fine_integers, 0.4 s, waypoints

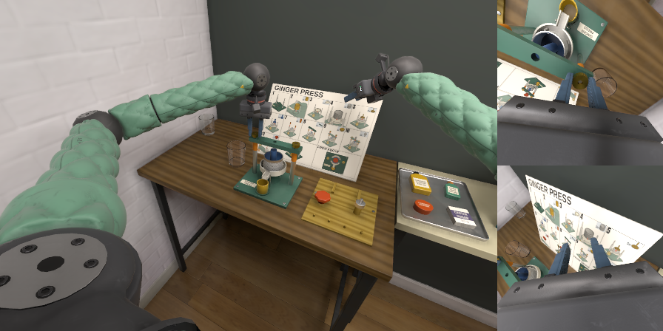R 1014 316 320, 42 68 -60, 85 -52 1, 39. L 746 562 198, 0 1 -100, -45 89 0, 28. Base. Head 41 35. Camera 132 66 610, 61 53 -58, 65 -76 0
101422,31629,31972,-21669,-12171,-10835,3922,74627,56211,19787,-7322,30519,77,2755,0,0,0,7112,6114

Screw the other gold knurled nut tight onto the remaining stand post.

101379,31577,31946,-21703,-12296,-10721,3922,74616,56144,19814,-3278,31237,55,2115,-7,3,8,7110,6114
